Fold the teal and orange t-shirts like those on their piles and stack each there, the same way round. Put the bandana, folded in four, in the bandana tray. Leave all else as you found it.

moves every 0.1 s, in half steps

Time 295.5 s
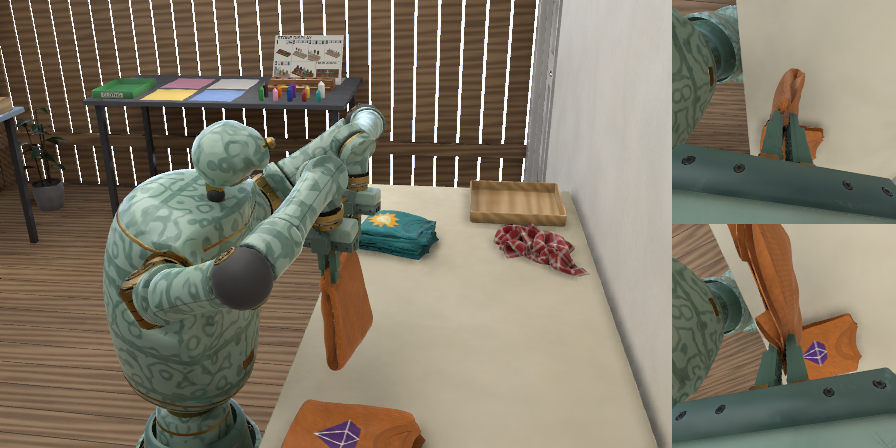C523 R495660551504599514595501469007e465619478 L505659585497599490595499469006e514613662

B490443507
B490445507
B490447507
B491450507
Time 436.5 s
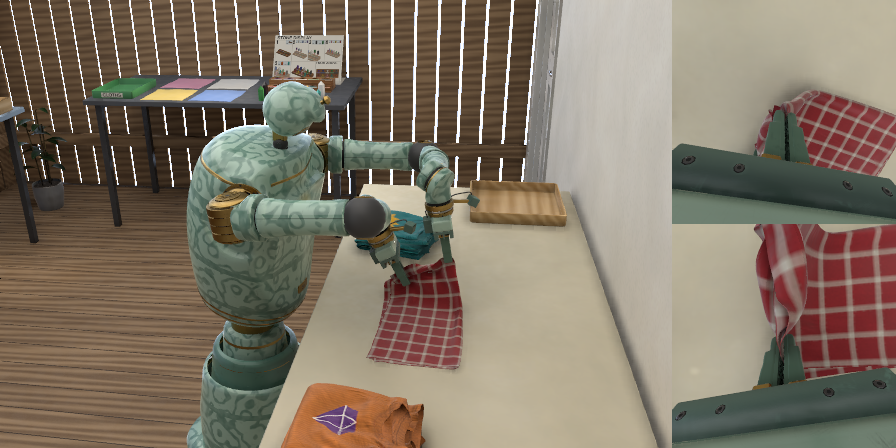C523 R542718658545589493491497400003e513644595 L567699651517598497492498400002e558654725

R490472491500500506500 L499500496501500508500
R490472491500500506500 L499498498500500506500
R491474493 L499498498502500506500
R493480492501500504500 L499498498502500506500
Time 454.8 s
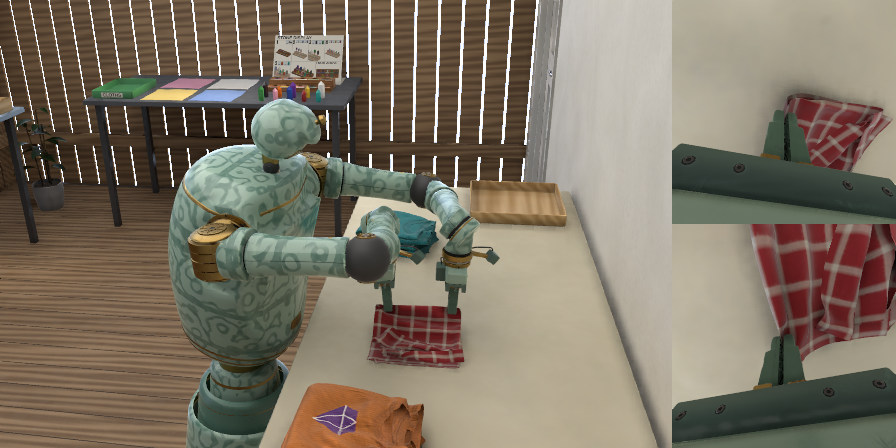C523 R528717623509600499490499400002e514648553 L566716618496600501489501401003e556666689

hold
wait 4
R499500498
hold
hold
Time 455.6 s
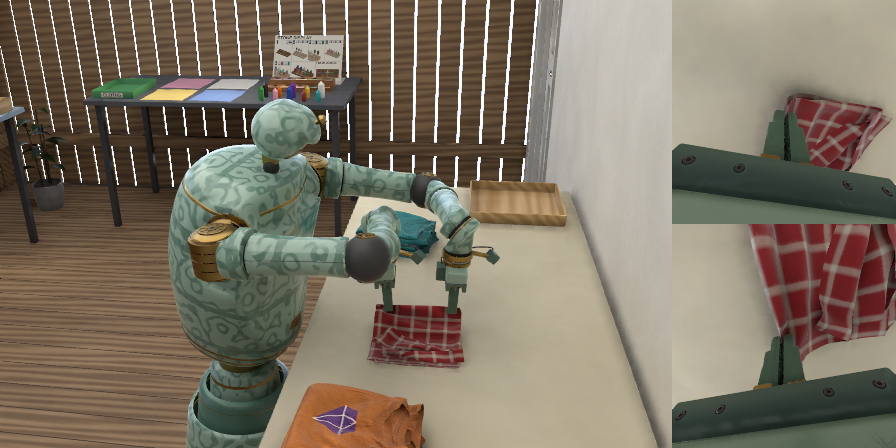C523 R528717623508600498490499400002e513648553 L566716618496600501489501401003e556666689

hold
hold
R498488494 L498488494
R496476489 L497474488
R495464483 L494462481
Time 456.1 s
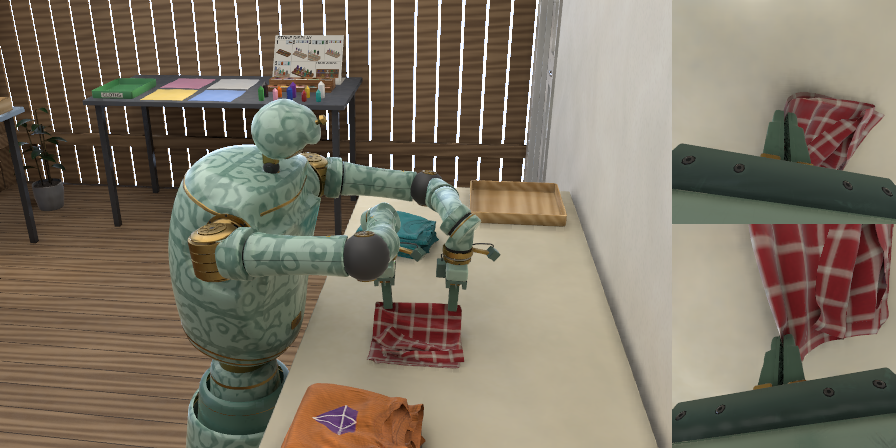C523 R528714621509600499490499400002e513646552 L566712616496600501489501401003e556664688

R496456478 L496456478
R495452476 L497452475
R495452476 L496452474498498501500
R494452474 L494452474
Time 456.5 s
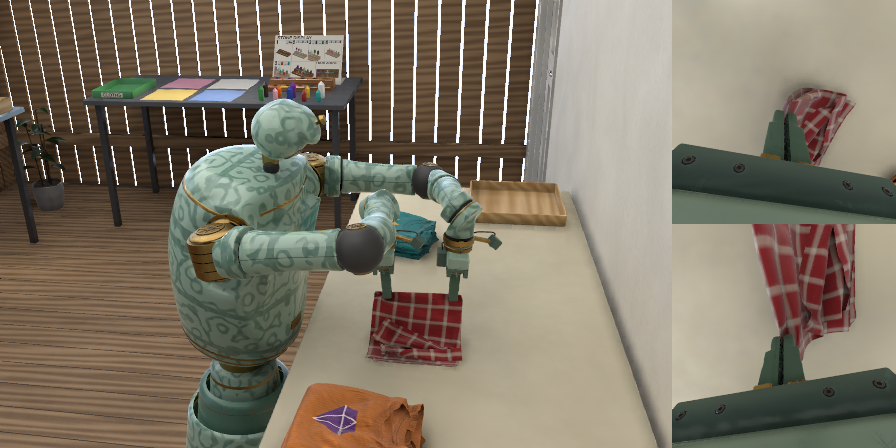C523 R527703616509600499490500400002e510640547 L565702611496600500490500400003e557657683

R494452474 L494452474
R494452474 L496452474
R494454474 L495452472
R493454473 L495452472
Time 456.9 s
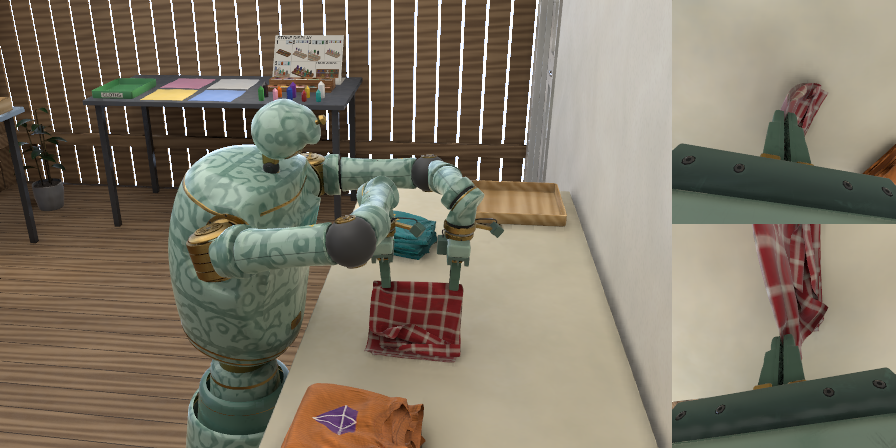C523 R526693610509600499490500400002e506633541 L564692605496600500490500400003e556649677

R493456473 L496456474
R496464478 L496466478
R497476486 L496476484
R497488493 L498488494
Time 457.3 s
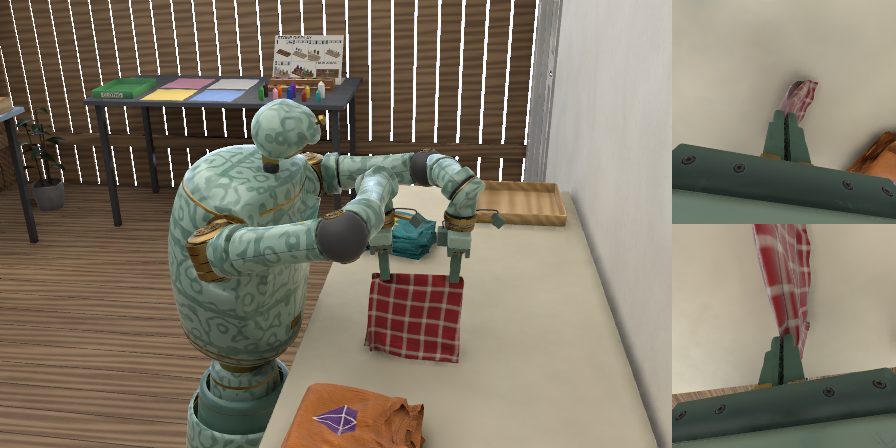C523 R526687605509600499490499400002e503629537 L563685601496600500490500400003e555644672

L499494498
hold
hold
hold
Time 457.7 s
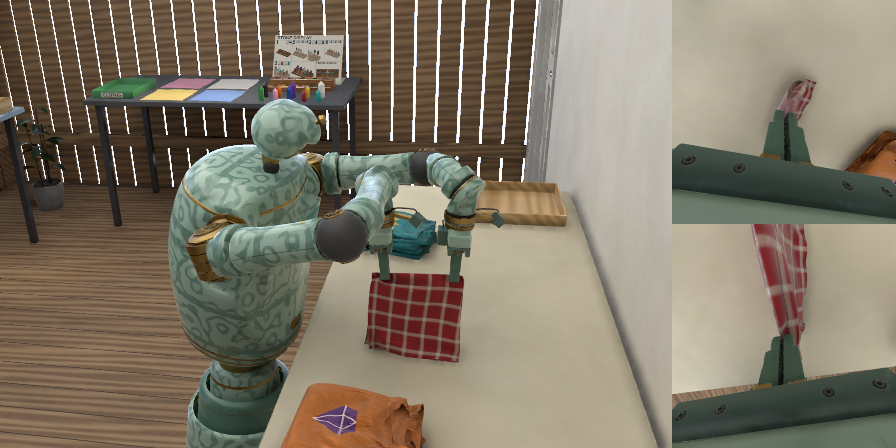C523 R526686605509600498490499400002e502628536 L563685601496600500490500400003e555643671

hold
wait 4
R500480496500498500500 L499482498499498498500
R500462489498496501500 L502464495497496499500
R502446484496492501500 L503448492497494499500
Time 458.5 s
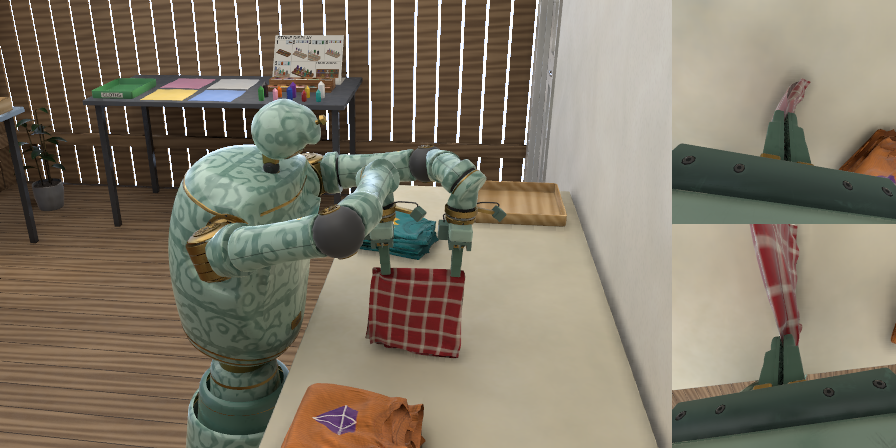C523 R526681604508600498492498400002e501626536 L564680600496600499492499400003e554641671

R505442481496490501500 L508442493496490500500
R510448477494486500500 L513448495493484499500
R516458474491480499500 L516458498491480499500
R522466474489478500500 L521466504489478500500
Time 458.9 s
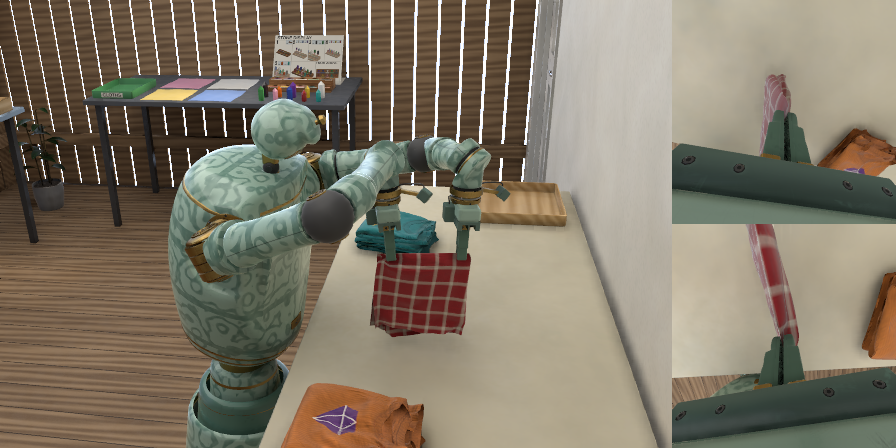C523 R529671598509599494505493400002e497618535 L567670599497600493505493400003e553634671

R526470474487476501500 L526470507488476498500
R531474475487474499500 L530474510488474498500
R535478475488474498500 L532478511488474498500
R540484476488476498500 L532484511488476498500
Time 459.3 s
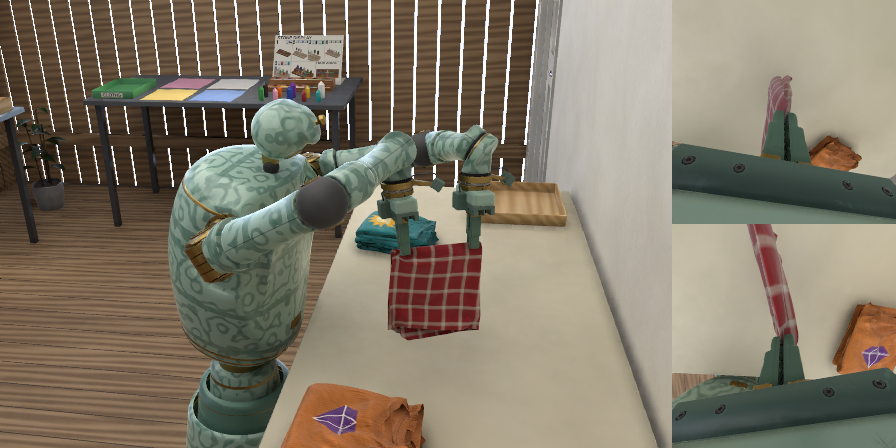C523 R537666593511599487523485404002e494613537 L573665601500599484523485404003e553633675

R541488479488476496500 L534488510488476496500
R545490482489474494500 L534490510490474496500
R546490481489474494500 L534490510489474494500
R548492481489476494500 L536492509489476494500
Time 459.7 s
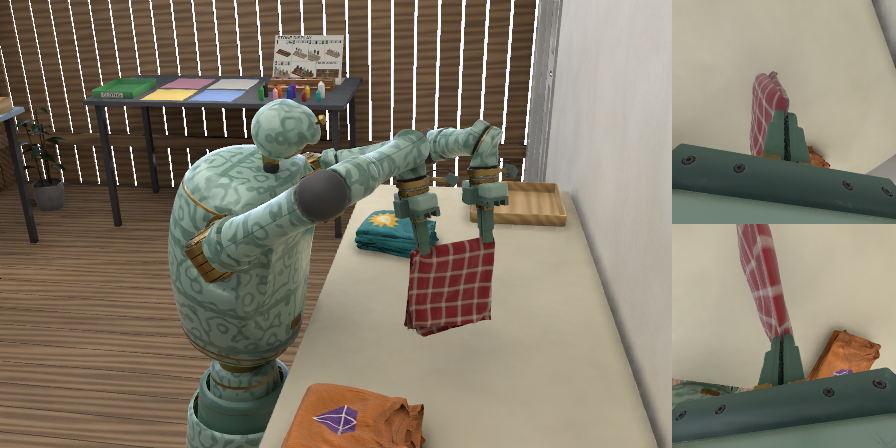C523 R547664588517597481540476412002e494610540 L581663603507597477540476412003e554633680

R551494482489476494500 L536494509489476494500
R555494480488474492500 L536494509489476494500
R556494480488474492500 L538494509489476494500
R556494478489474494500 L538494509489474494500
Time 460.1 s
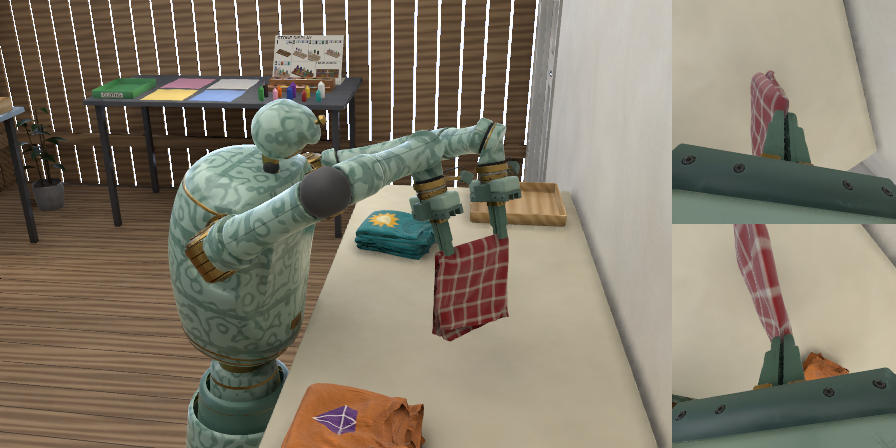C523 R559663584525594477555467423002e496610543 L590662605516594471554467423003e555634684

R556496480489474494500 L540496508488474492500
R558498479490476491500 L540496508488476492500
R560498478490476491500 L539498506489476494500
R560498478490476491500 L540498503490476491500
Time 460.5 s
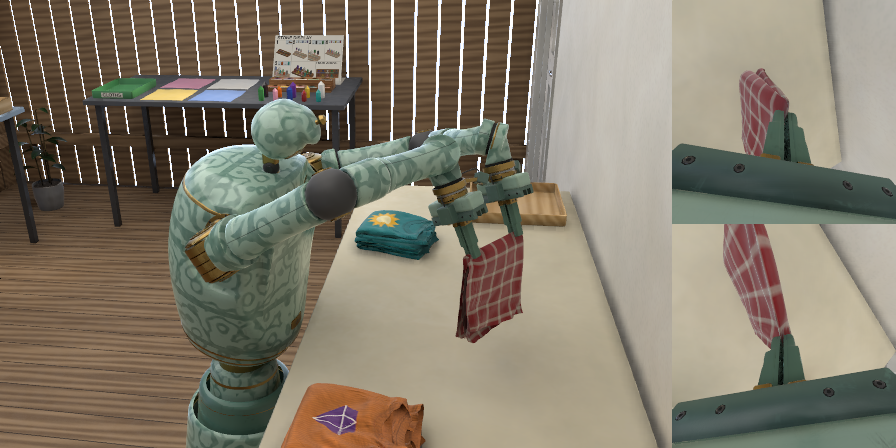C523 R572663579534591476566458437002e498612545 L598661606527591467566458437003e555636687

R563500479492476490500 L541498501492476490500
R565500480493476488500 L541498501494476490500
R566500482493476488500 L541500501494476490500
R568498481491476488500 L543500500491476488500
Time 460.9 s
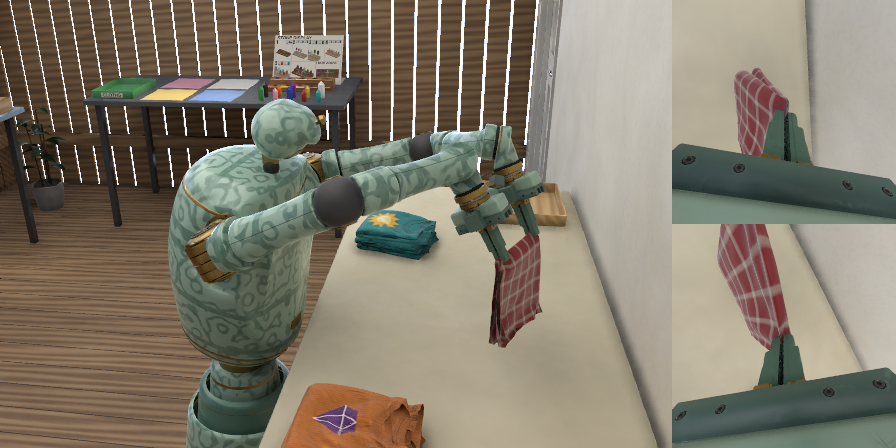C523 R586663575545587478572450452002e501616546 L608661607539586468572450452003e555637686

R569500483492478490500 L543500500491478488500
R557500486494482491500 L534498499494482491500
R538500491497486493500 L523498499496488495500
R517498495 L508496499499494496500
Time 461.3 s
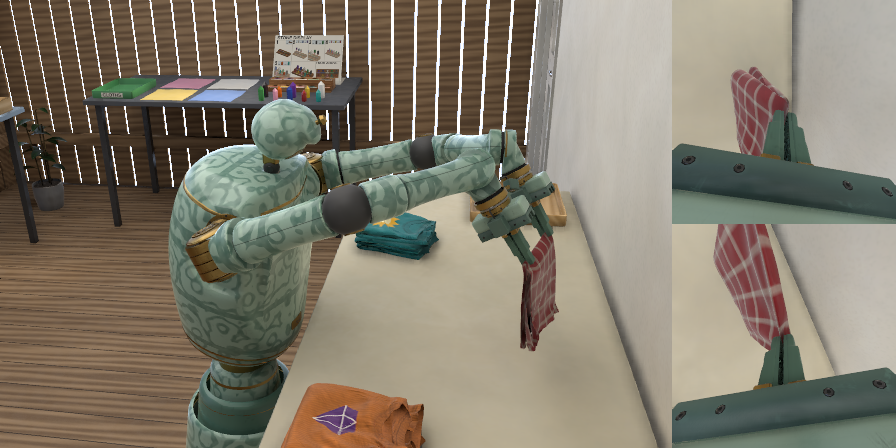C523 R597663572552583481575445463002e505621549 L615662606547583469575445463003e555638684

L500498500
R500498500499500498500
hold
hold
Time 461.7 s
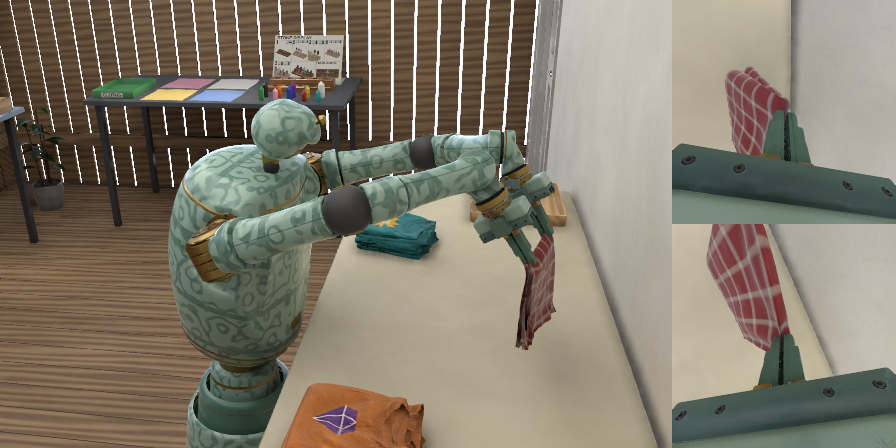C523 R598663572552583480575444464002e505621549 L615662606547583470574444463003e555638684

hold
hold
hold
hold
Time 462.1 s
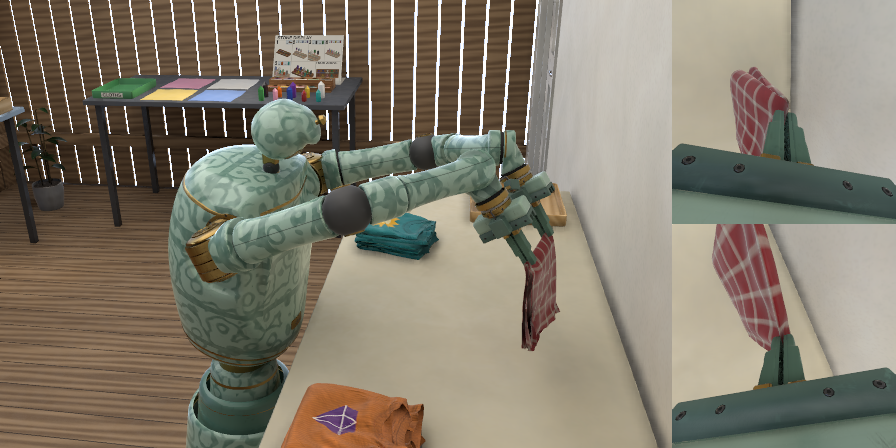C523 R597663572552583481575444464002e505621549 L615662606547583470574444463003e555638684

hold
hold
B500502501
B500507502
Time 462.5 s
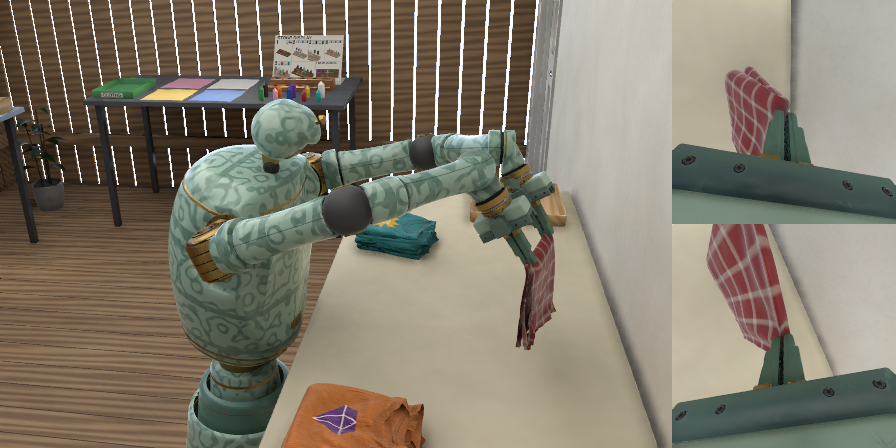C523 R598663573553583481575444464002e505621549 L615661607547583470574444463003e555638684

B501513503
B501519505
B500525508
B500531509
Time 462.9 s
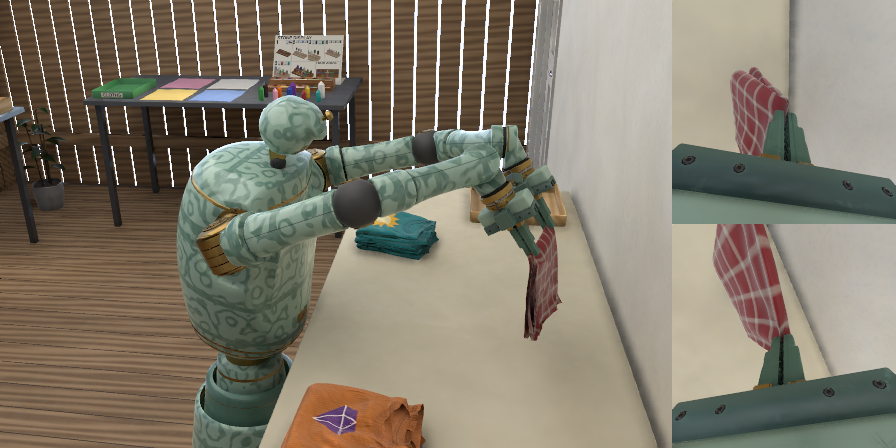C523 R602663585553583482575444465002e509621557 L619662619548583471575444465003e558638694

B501537510
R499498503 B501542512
B501546513
B501551514
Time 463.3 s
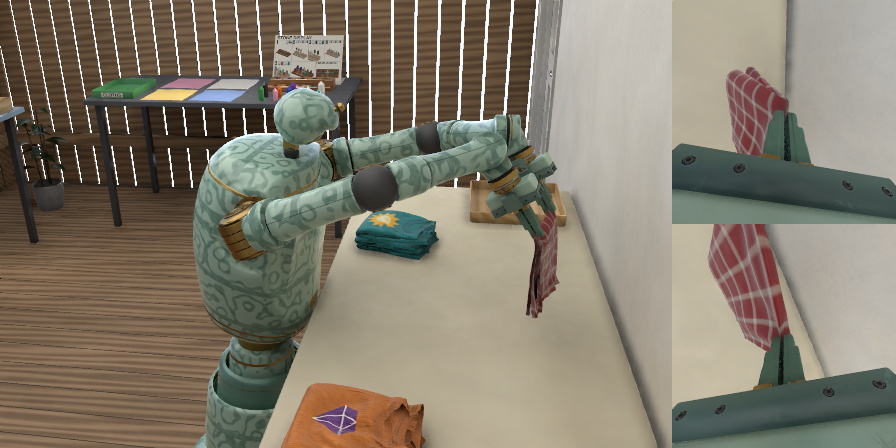C523 R611663609553583484577444468002e518621577 L626662643549583473576444467003e562638714

B501555516
B501558517
B501561518
B500565518
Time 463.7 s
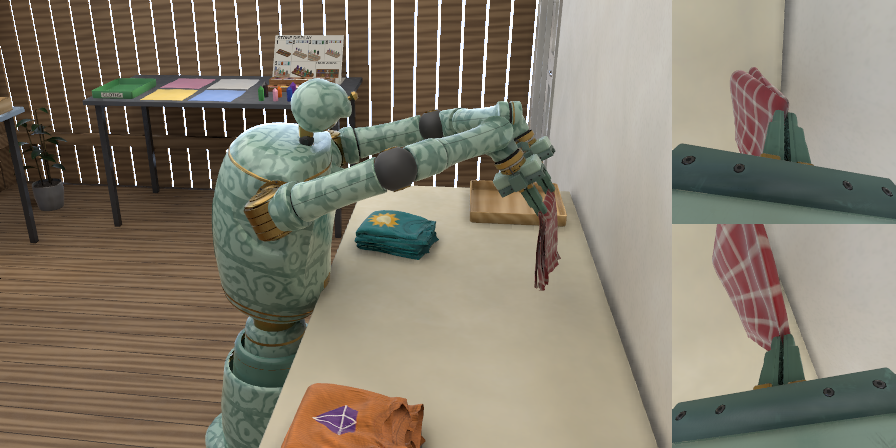C523 R621663642554583486578444472002e530621605 L634662678550583475578444471003e566638744

B500566519
B501567519
B501569520
B501569520
